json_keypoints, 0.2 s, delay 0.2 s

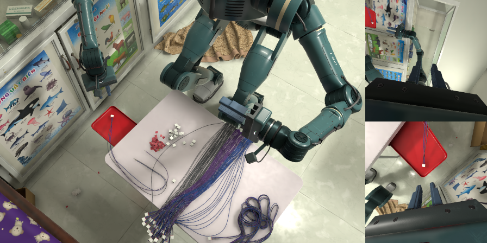R 483 -241 571, 1 0 -100, 84 -55 1, 21. L 452 234 911, 1 -100 0, -1 0 100, 26. Camera 936 471 1820, -37 -29 -88, -59 81 -2
{"right": {"points": [482.0, -240.8, 691.1, 466.4, -229.4, 571.0, 500.3, -251.7, 571.3]}, "left": {"points": [450.3, 354.3, 911.0, 451.4, 234.4, 934.3, 451.7, 234.3, 887.9]}}

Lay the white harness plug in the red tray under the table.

{"right": {"points": [478.1, -247.5, 702.7, 462.1, -236.2, 582.6, 496.1, -258.5, 582.8]}, "left": {"points": [450.2, 354.0, 910.9, 451.3, 234.1, 934.3, 451.6, 234.0, 887.9]}}
